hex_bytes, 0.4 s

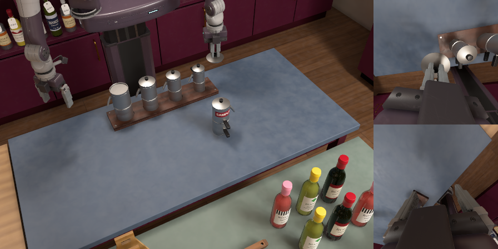R -537 940 1036, 1 100 0, -94 1 34, 94. L 73 976 1343, 1 100 -1, -100 1 -9, 13. Base. Camera 1972, -4 73 69, 100 5 0

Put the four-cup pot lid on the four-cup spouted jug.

85A8578028008008000008A19516C1800800800FF0800800800
